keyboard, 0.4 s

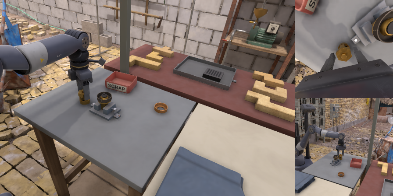R -233 453 657, 0 100 0, 60 0 -80, 60. Base. Camera 500, 5 57 82, 100 -8 0

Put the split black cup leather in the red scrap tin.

> r11 z3
